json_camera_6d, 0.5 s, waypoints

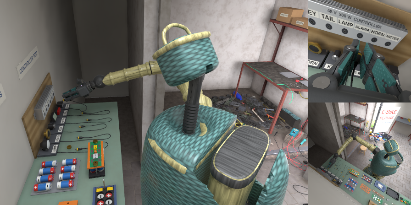R -549 -38 1382, -92 40 4, -18 -50 85, 13. Base. Camera 896, 4 -86 -50
{"arm": {"position": [-0.549, -0.038, 1.382], "rotation": [-0.360, -0.769, -0.528, -0.179, -0.499, 0.848], "gripper": 0.013}, "base": [0.000, 0.000, 0.000]}

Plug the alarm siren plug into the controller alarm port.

{"arm": {"position": [-0.570, -0.034, 1.378], "rotation": [-0.359, -0.770, -0.528, -0.177, -0.499, 0.848], "gripper": 0.000}, "base": [0.000, 0.000, 0.000]}
